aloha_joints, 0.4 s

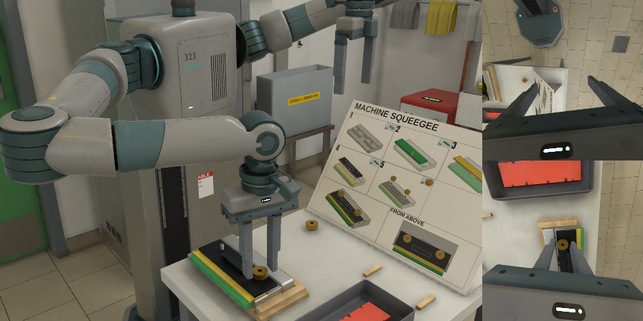R joints 85 54 -90 112 -94 88 83, 558 -298 65, 0 0 -100, -42 -91 0, 39. L joints 118 46 -91 124 -64 95 -101, 452 204 296, 0 0 -100, 0 100 0, 128. Torso joints 729. Base. Camera 1005 -836 579, -62 68 -39, 75 67 -2
[2.053, 0.808, -1.585, 2.166, -1.109, 1.658, -1.764, 1.00, 1.487, 0.939, -1.566, 1.950, -1.639, 1.530, 1.442, 0.30, 0.729, 0.000, 0.000, 0.000]

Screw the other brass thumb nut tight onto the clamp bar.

[2.053, 0.808, -1.585, 2.165, -1.109, 1.658, -1.765, 1.00, 1.508, 0.896, -1.553, 1.987, -1.621, 1.555, 1.263, 0.34, 0.729, 0.000, 0.000, 0.000]
